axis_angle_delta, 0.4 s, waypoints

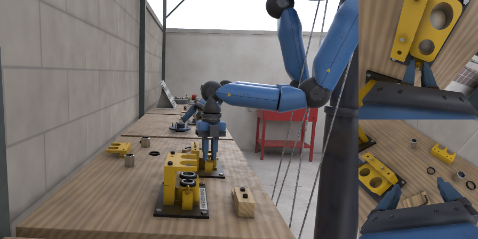R 433 -257 137, 72 16 -67, 43 -86 26, 94. L 457 -2 65, 0 1 -100, -99 11 0, 20. Base. Camera 862 969 348, -28 -95 -15, -96 28 3

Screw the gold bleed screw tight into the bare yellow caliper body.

left position: -0.1 0.0 -0.1; rotation: 0.00 0.00 1.00 17.3; gripper: 0.8
base: 0.0 0.0 0.0
